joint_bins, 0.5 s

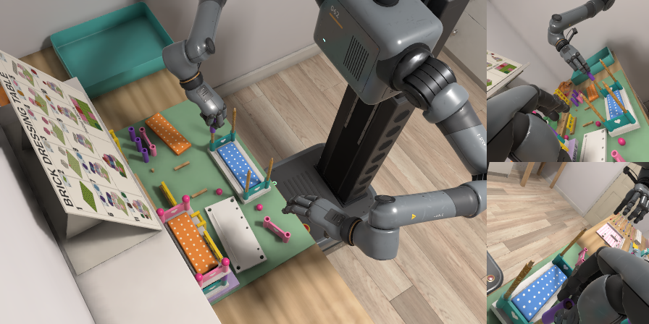R joints 36 55 -39 115 97 -78 -55, 457 -100 193, -2 1 -100, -32 95 2, 8, tips 17 34 123, 25 59 125, 6 58 124, -14 43 56. L joints -26 60 26 126 115 -69 -58, 396 308 248, 13 -32 -94, -36 87 -34, 96, tips 17 13 122, 29 -106 123, 6 -107 125, -18 -107 121. Torso joints 709. Base. Camera 860 647 1415, -29 -41 -86, -87 49 6

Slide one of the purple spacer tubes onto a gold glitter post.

118 118 115 113 113 140 112 0 128 128 129 128 127 128 128 128 128 128 128 128 128 128 128 128 128 128 128 255 128 128 128 128 128 128 128 128 128 128 128 128 128 128 128 128
